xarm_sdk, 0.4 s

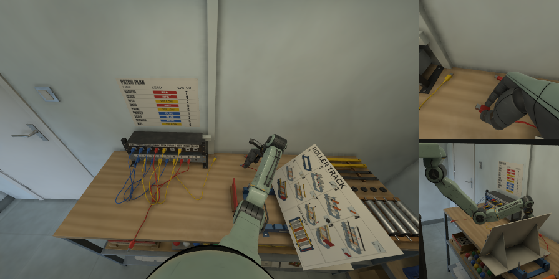R 673 -217 97, -22 45 -86, 89 -26 -37, 3, tips 21 40 149, 22 70 150, 8 55 75, -14 52 66. Base. Head 0 41. Camera 115 0 790, 75 0 -66, 0 -100 0
arm.set_servo_cartesian([672.6, -216.8, 97.4, -157.1, -20.1, 65.3])
arm.set_gripper_position(20)
arm.move_thumb(21.5, 40.3, 148.6)
arm.move_index(21.9, 69.6, 150.2)
arm.move_middle(8.2, 54.5, 75.3)
arm.move_ring(-13.6, 52.3, 66.5)
base.move(0.0, 0.0, 0.0)
head.move(0.2, 41.4)

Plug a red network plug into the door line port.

arm.set_servo_cartesian([672.8, -217.1, 141.8, -157.1, -20.1, 65.3])
arm.set_gripper_position(0)
arm.move_thumb(23.4, 56.8, 143.5)
arm.move_index(23.5, 54.1, 145.0)
arm.move_middle(8.2, 54.6, 75.5)
arm.move_ring(-13.7, 52.3, 66.4)
base.move(0.1, 0.0, 0.0)
